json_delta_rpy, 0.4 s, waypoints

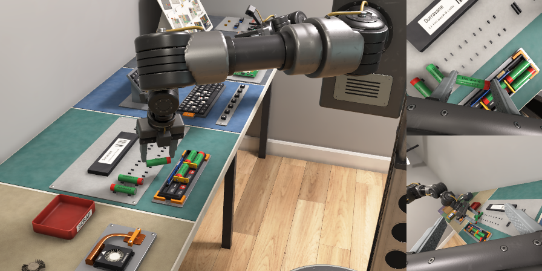R 440 -122 256, 52 85 -7, 77 -51 -39, 110. L 517 224 63, 21 -25 -95, -78 -63 0, 64. Camera 25 1271 745, 29 -83 -48, -94 -34 2

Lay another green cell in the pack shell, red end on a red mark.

{"right": {"position": {"x": 0.1, "y": -0.5, "z": 0.0}}, "left": {"position": {"x": -50.2, "y": -12.2, "z": 0.3}, "rotation": {"roll": -0.3, "pitch": 0.2, "yaw": 34.7}, "grip": 0.49}}
